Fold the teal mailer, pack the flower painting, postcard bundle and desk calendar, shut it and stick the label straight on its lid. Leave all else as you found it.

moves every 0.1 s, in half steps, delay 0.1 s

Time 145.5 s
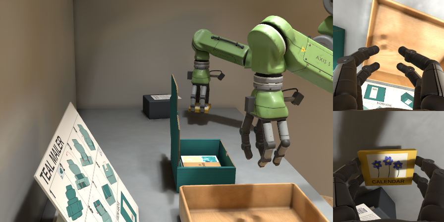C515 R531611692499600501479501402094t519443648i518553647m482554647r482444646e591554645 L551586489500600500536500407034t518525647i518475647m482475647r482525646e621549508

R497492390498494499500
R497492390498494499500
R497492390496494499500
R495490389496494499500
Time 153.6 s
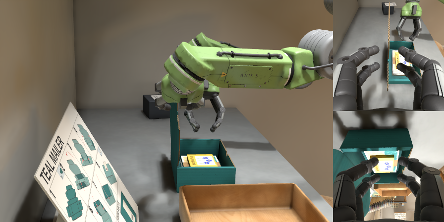C515 R527600584503586450600500506035t519475647i518525647m482525647r482475647e601561613 L505565528495547588600499506034t518525647i518475647m482475647r482525646e583532495

R504522501e502496501 L500498548e500526521
R502518501 L501500538
R504516501 L501498523
R504516501t500499500
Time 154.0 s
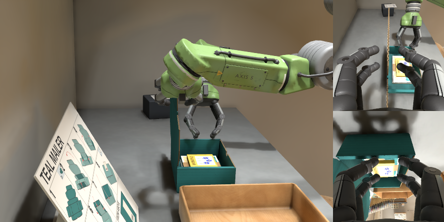C515 R527604584503586449600500506035t519475646i518526646m482525647r482475647e602560613 L505565538495547588600499506034t518525647i518475647m482475647r482525646e583538500

hold
hold
R504516501e494538500 L499500502t500495500i500505500m500505500r500495500
Re494538500
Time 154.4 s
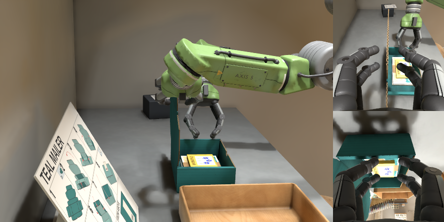C515 R527604584503586450600500506035t518475646i518526646m482525647r482475647e602560613 L505565539495547588600499506034t518525647i518475647m482475647r482525646e583538500

Rt500499501i500498502 Lt500495500i500505500m500505500
Lt500495500i500505500m500505500r500495500
Lt500495500i500505500m500505500r500495500
Rt500498501 Lt500495500i500505500m500505500
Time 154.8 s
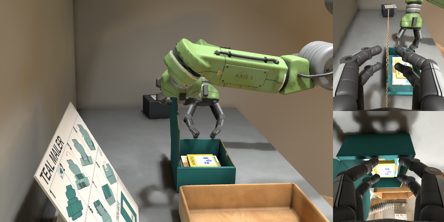C515 R527604584503587450600500506035t518475646i518526646m482525647r482475647e602560613 L505565539495547588600499506023t518519647i518480647m482480647r482520646e583538500

Lt500495500i500506500m500505500r500495500
Re496538501 Lt500495500i500505500m500505500r500495500
Re496538501 Lt500495500i500506500m500505500r500495500
Re496534499 Lt500495500i500506500m500505500r500495500
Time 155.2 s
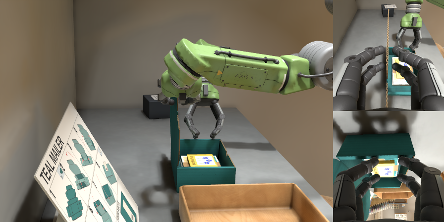C515 R527604584503587450600500506035t518475647i518526646m482525647r482475647e601561613 L505565539495547588600499506010t518513647i518486647m482486647r482514647e583538500

Lt500495500i500506500m500505500r500495500
Lt500495500i500506500m500505500r500495500
Lt500498500i500501500m500505500r500495500
Ri500498502 Li500503499m500501500r500497500
